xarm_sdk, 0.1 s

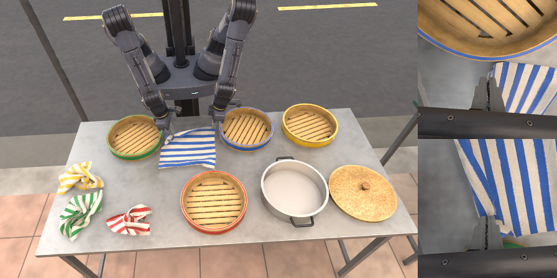R 380 -62 818, 0 23 -97, 98 -18 -4, 2. L 365 140 823, 0 -21 -98, 100 -1 0, 2. Base. Camera 1286 64 1796, -65 4 -76, 8 100 -2
right.set_servo_cartesian([380.2, -62.3, 817.9, -177.5, -13.0, 79.3])
right.set_gripper_position(12)
left.set_servo_cartesian([364.9, 140.0, 822.7, 179.9, 12.3, 89.6])
left.set_gripper_position(14)
base.move(0.0, 0.0, 0.0)

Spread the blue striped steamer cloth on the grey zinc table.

right.set_servo_cartesian([360.4, -62.7, 803.4, -177.4, -13.0, 79.3])
right.set_gripper_position(0)
left.set_servo_cartesian([343.3, 140.3, 807.1, 180.0, 12.2, 89.6])
left.set_gripper_position(0)
base.move(-0.1, 0.2, 0.0)
